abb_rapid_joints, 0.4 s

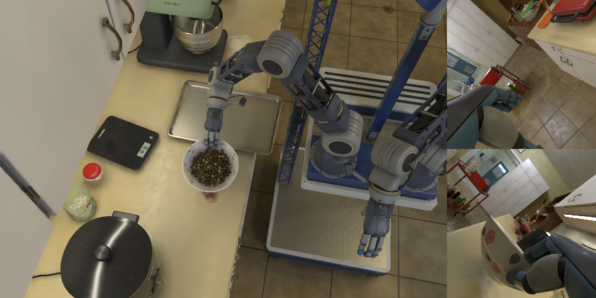R joints 95 34 -14 114 68 84 -152, 267 -536 106, 48 0 -88, 88 1 48, 0, tips 13 32 104, 18 43 106, 5 44 104, -10 48 102. L joints -37 0 1 99 -27 54 49, 589 -99 349, 0 0 -100, -100 0 0, 81, tips 13 10 103, 18 -89 104, 3 -89 105, -11 -90 102. Torso joints 560. Camera 1013 -343 1341, -51 -11 -86, -20 98 -1
T_ROB_R: MoveAbsJ [94.5,34.2,-14.1,114.3,67.7,84.5,-151.6], vmax, fine, tool0;
T_ROB_R: g_MoveTo 0.0;
T_ROB_R: Set_thumb [13.1,32.2,104.4];
T_ROB_R: Set_index [18.0,43.1,105.5];
T_ROB_R: Set_middle [4.9,43.8,104.4];
T_ROB_R: Set_ring [-9.9,48.3,101.7];
T_ROB_L: MoveAbsJ [-36.8,-0.1,1.2,99.1,-27.4,53.7,49.0], vmax, fine, tool0;
T_ROB_L: g_MoveTo 80.6;
T_ROB_L: Set_thumb [12.6,10.3,103.3];
T_ROB_L: Set_index [17.8,-89.0,104.3];
T_ROB_L: Set_middle [3.4,-89.5,105.3];
T_ROB_L: Set_ring [-10.6,-90.1,102.1];
Set_torso [560.1];

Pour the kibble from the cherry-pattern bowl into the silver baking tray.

T_ROB_R: MoveAbsJ [99.8,33.5,-20.0,106.1,56.9,88.5,-148.2], vmax, fine, tool0;
T_ROB_R: Set_thumb [18.8,67.1,84.4];
T_ROB_R: Set_index [15.0,21.7,94.0];
T_ROB_R: Set_middle [4.4,35.9,99.6];
T_ROB_R: Set_ring [-9.7,44.6,100.3];
